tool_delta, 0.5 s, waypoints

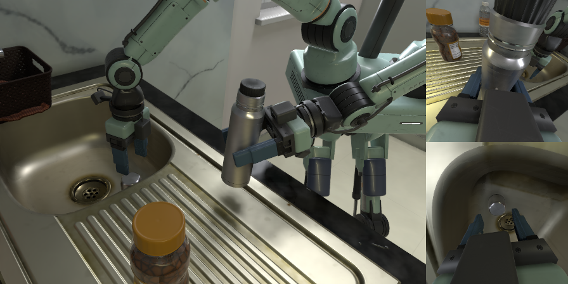R -155 490 580, -1 100 -1, -39 -1 -92, 63. L 62 346 460, -92 30 -24, -25 0 97, 59. Camera 1235, 4 59 80, 100 -7 0

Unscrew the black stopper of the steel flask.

R547504384499501632500 L501500499500500500491
